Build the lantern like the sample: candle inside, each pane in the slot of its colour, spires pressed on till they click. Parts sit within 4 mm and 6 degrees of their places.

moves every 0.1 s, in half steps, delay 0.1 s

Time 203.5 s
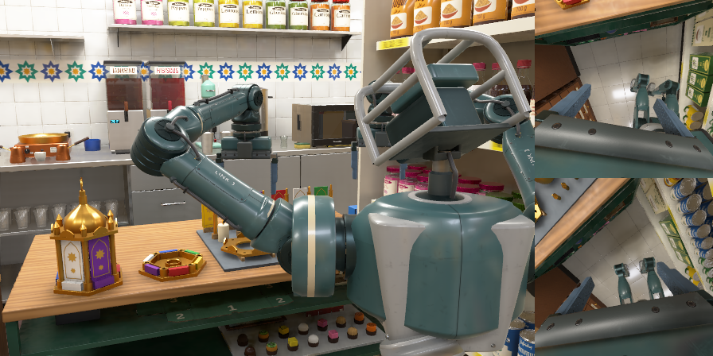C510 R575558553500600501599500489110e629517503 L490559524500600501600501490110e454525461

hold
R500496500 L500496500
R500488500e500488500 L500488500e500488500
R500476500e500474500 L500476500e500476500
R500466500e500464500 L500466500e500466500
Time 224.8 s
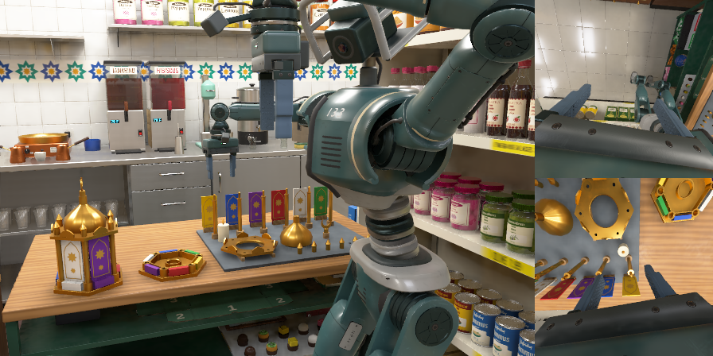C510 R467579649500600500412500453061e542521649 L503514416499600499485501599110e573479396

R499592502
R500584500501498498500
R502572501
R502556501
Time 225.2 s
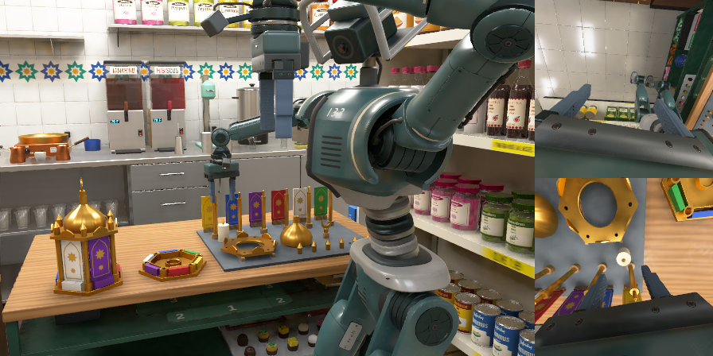C510 R467597649501600500412501453060e539522649 L503514416499600499485501599110e573479396

R501542503
R500524500
hold
hold
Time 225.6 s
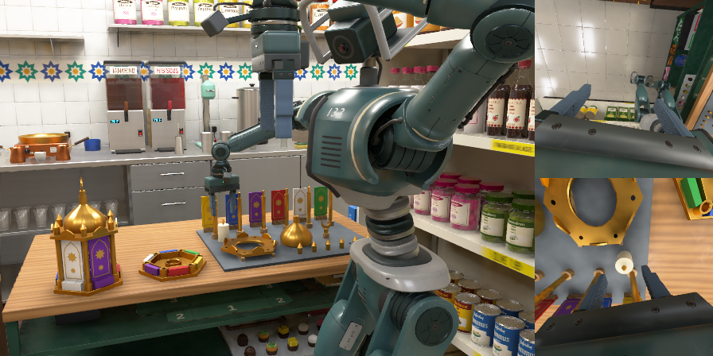C510 R467607649501600500412501452060e537523649 L503514416499600499485501599110e573479396

hold
hold
hold
R497512501501502503500
R497524501
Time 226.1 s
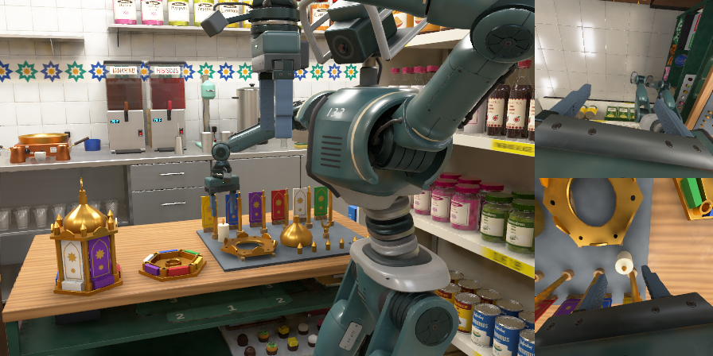C510 R467607649500600500412500453060e537523649 L503514416499600499485501599110e573479396

R498530499
R500532500
R500532500
R500530500
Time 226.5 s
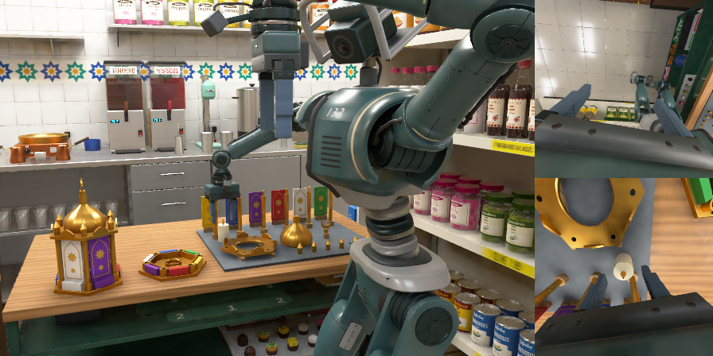C510 R467615649500600500412500453060e534525649 L503514416499600499485501599110e573479396

R500526500
R500520500
R500510500
hold
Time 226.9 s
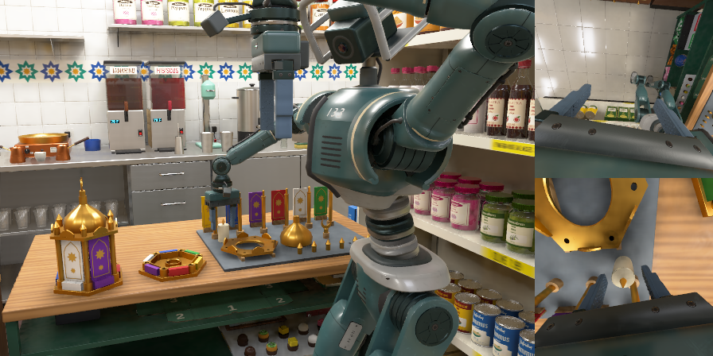C510 R467619649500600500412500453060e532526648 L503514416499600499485501599110e573479396

hold
R500500500500500500460
R500500500500500500460
R500500500500500500460
R500500500500500500460
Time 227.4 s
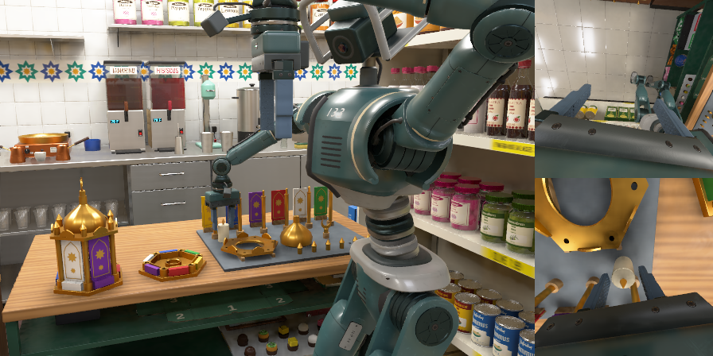C510 R467619649500600500412500453042e532526648 L503514416499600499485501599110e573479396

R500500500500500500460
R500500500500500500490
R500500500500500500490
R500500500500500500490
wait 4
R499474497
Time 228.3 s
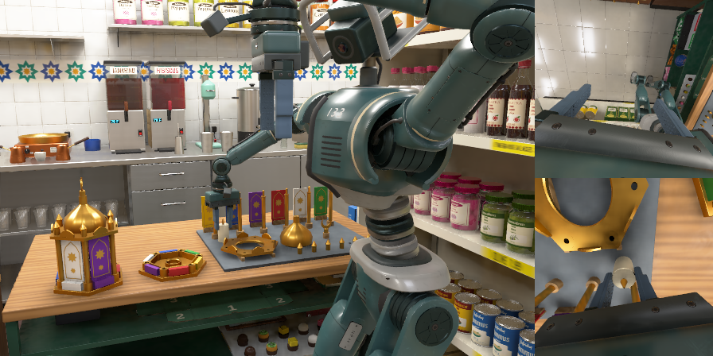C510 R467619649500600500412500453036e532526648 L503514416499600499485501599110e573479396

R496448494500502500500
R489448480500510500500
R478460463500520500500
R464474445500538500500
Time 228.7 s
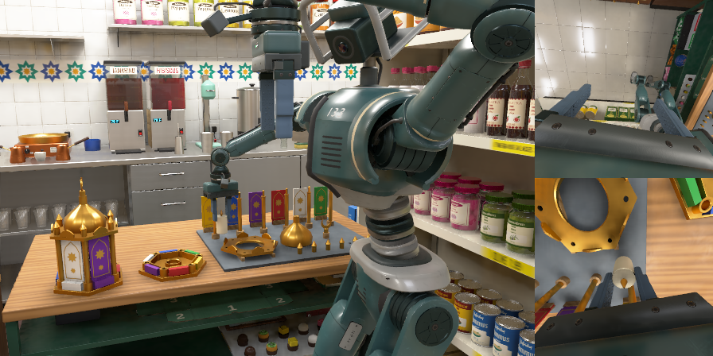C510 R465609645500600501408500460036e534524649 L503514416499600499485501599110e573479396

R457484429500556500500
R455492424500566500500
R456498426500572500500
R459502432500574500500
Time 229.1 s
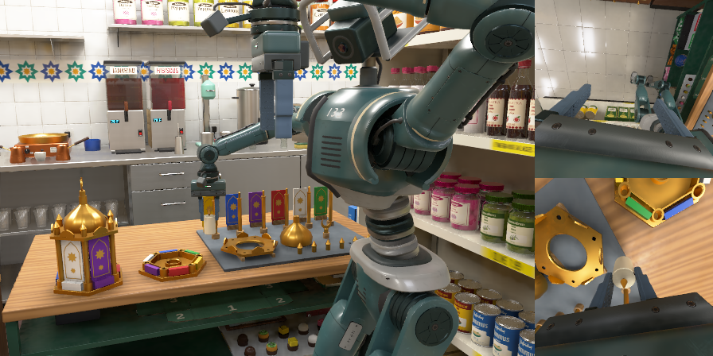C510 R456606631500600501400500500036e527527647 L503514416499600499485501599110e573479396

R460504434500576500500
R460504434500576500500e445512480
R460506434500576500500
R457506431499576502500
